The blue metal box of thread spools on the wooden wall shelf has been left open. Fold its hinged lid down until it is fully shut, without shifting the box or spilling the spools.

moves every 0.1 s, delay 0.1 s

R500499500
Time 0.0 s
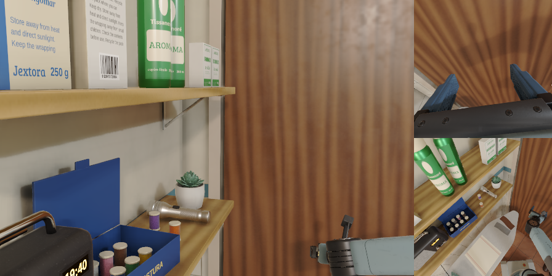C508 R588614508517538591598504480094e638559366

R494496495499499502500
R485491488498498504500
R474484480496497507500
R465479474495496509500
R460475468494495511500
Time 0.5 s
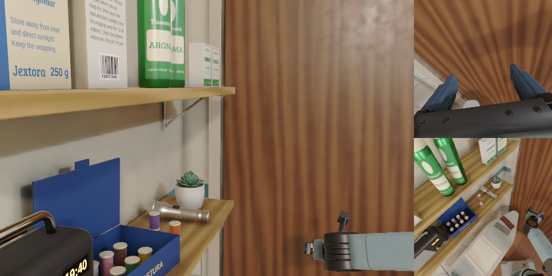C508 R578609500509543590598512484094e641559363

R457473465494495512500
R457472464493495512500
R457471463493495512500
R458470463494494512500
R458470463494494512500
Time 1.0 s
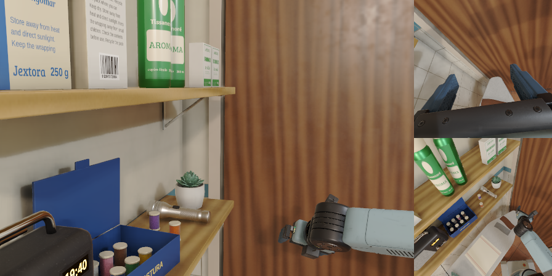C508 R555595481491553584594531490094e646560360

R459469462494495512500
R458470462494495511500
R459469462494495511500
R458469462493495512500
R458469462493494512500
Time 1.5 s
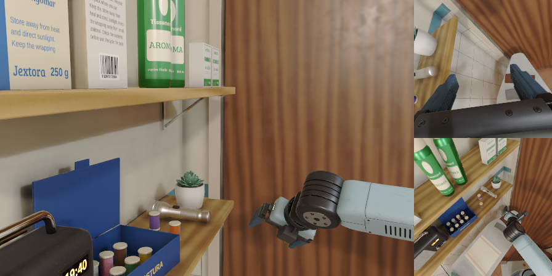C508 R533579461472558576586550494094e646560362

R458470463494494512500
R459469462494495512500
R458469462494494512500
R457470463493494513500
R456470463493494513500
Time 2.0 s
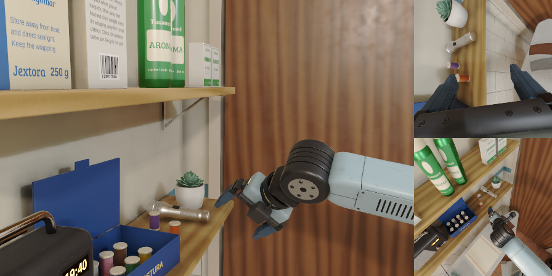C508 R511563441452558565574567495094e640559368

R455471463493494514500
R454471463493493515500
R452472464492493516500
R450474466492493516500
R451477469491492517500
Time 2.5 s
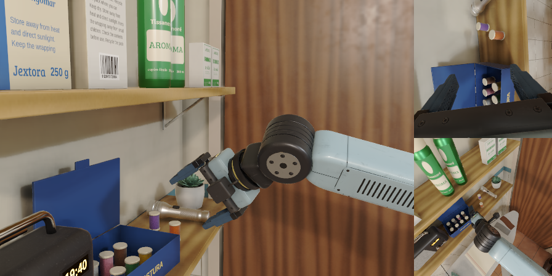C508 R489550424433552552557582492094e632558373

R452481473491492517500
R460486481493493515500
R467492487494495512500
R481495493496496508500
R491499498499498504500
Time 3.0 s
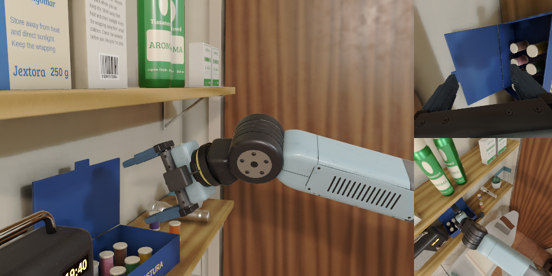C508 R467543413415539537536592485094e620558381

hold
hold
hold
hold
R501498500
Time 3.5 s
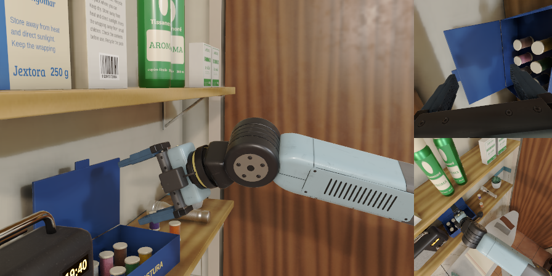C508 R467543413415537537534593485094e621558380

hold
R501498499
hold
hold
hold
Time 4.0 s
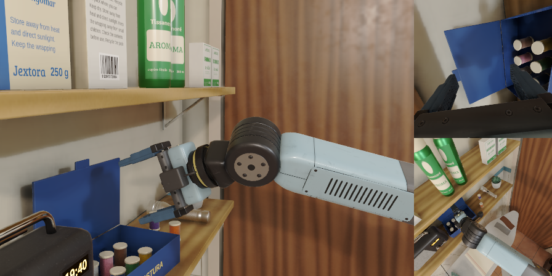C508 R467543413415537537534593485094e621558380

R494496509
R486494517500499500500
R479496521
R477496517
R474498514500500499500
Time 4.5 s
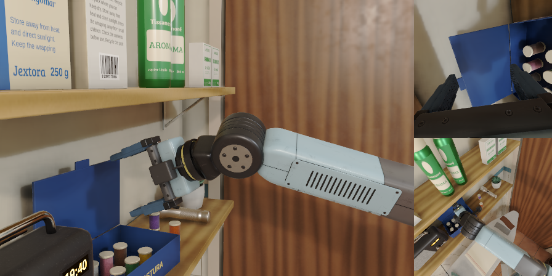C508 R459541420415537536535593486094e612559386

R472501513499500498500
R475504510499500497500
R481506507499500497500
R489506503499500497500
R497505501499500498500
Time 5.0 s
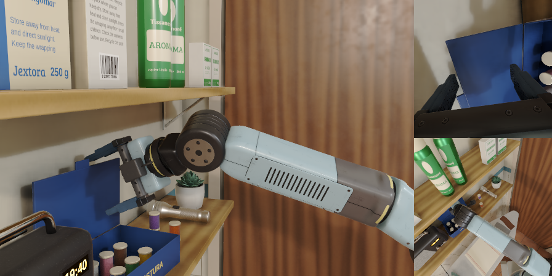C508 R448544425417543535540590484094e598563393

R506503497499500499500
R514500494499500499500
R519500492499500497500
R522501491498500495500
R525504489497500493500
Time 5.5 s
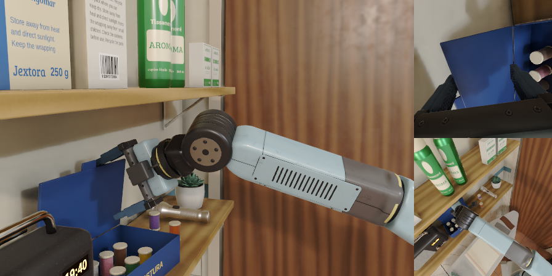C508 R455545423419547534544588482094e604561391

R528506488497500492500
R530508487497500492500
R531511486496500491500
R531515486496500490500
R529518488496500490500
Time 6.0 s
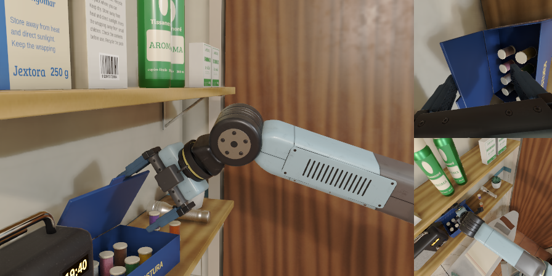C508 R470551416427561531556579477094e614559385

R526519490496500491500
R522519491496500491500
R518521492
R515523493
R512522495500500499500
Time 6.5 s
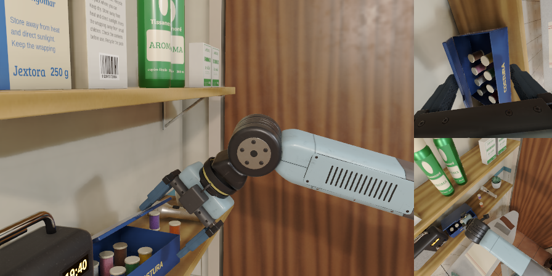C508 R481563412434570527565571473094e623558379

R508521496
R506518498
R505513498
R503509499
R501506499
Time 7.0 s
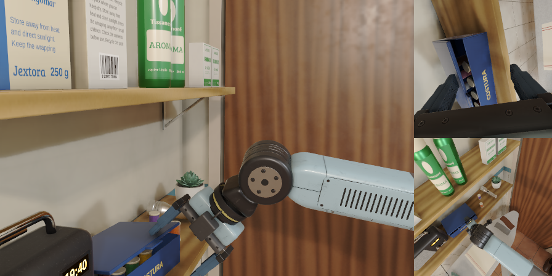C508 R484572411435571527565571473094e628558376

R501504499
R500503499
R500501499
R500501500
hold
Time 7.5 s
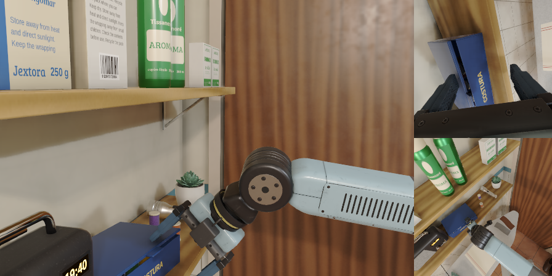C508 R484574410435571527565571473094e629558375

R500501499
R500501499
R500501499
R501501500
hold
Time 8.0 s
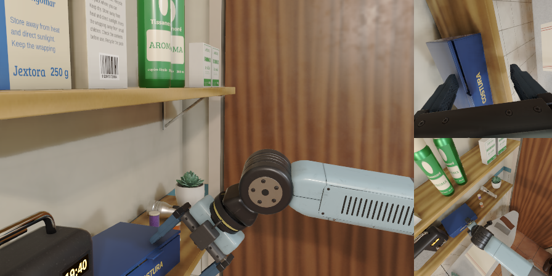C508 R484575410435571527565571473094e629558375

R501500500
R500501499
hold
hold
R501493499
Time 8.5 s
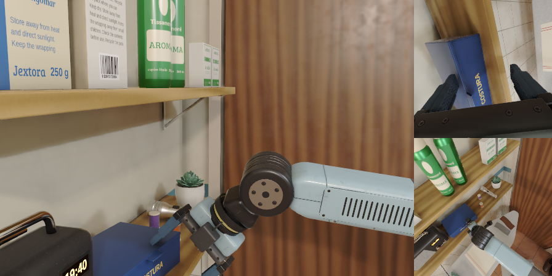C508 R484575410435571527565571473094e629558375

R504485498
R511476495
R518471492
R528470488
R534472485
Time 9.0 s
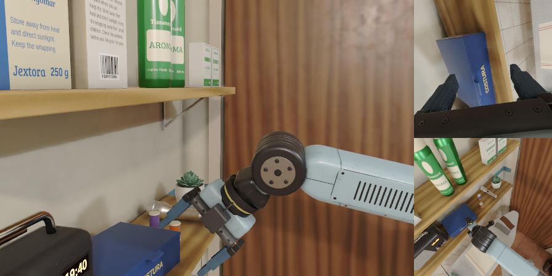C508 R491564407435571527565571473094e633558372

R538477483
R536482485
R530487488
R522492491
R512496495
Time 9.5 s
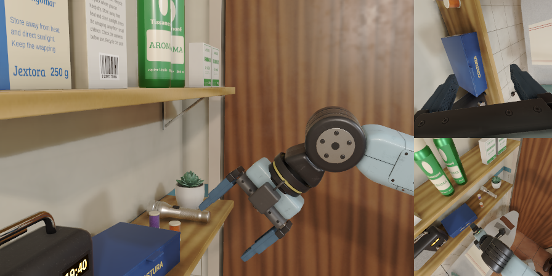C508 R508556400435571527565571473094e646560364

hold
R500499500
hold
hold
hold
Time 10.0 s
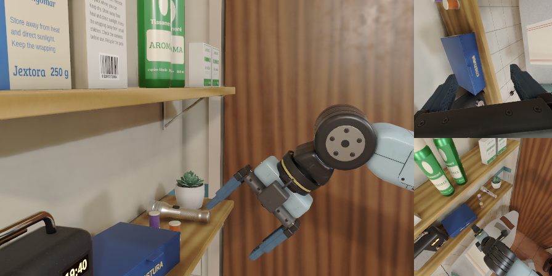C508 R509556400435571527565571473094e646560363

hold
hold
hold
hold
hold
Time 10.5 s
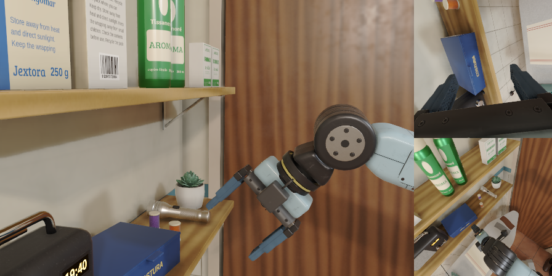C508 R509556400435571527565571473094e646560363

hold
hold
hold
hold
hold
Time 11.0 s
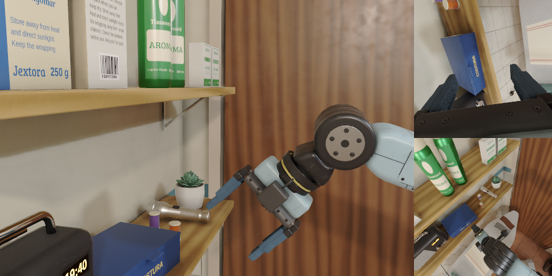C508 R509556400435571527565571473094e646560363

done
